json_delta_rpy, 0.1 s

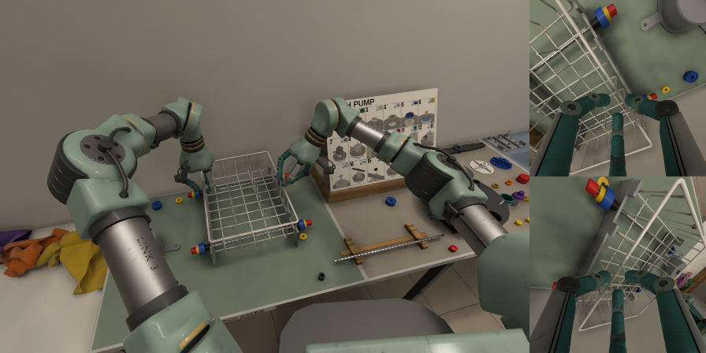R 596 87 1027, -10 49 -87, -18 85 50, 25, tips 0 -21 147, 18 10 147, -18 10 146. L 583 340 1029, 0 0 -100, -19 98 0, 26, tips 0 21 147, 18 -11 147, -18 -10 147. Base. Camera 42 176 1571, 72 -3 -69, -6 -100 -2

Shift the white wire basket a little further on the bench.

{"right": {"position": {"x": -0.2, "y": 2.1, "z": -5.9}, "rotation": {"roll": 0.4, "pitch": 0.1, "yaw": -0.5}}, "left": {"position": {"x": -0.1, "y": 0.0, "z": -7.0}}}
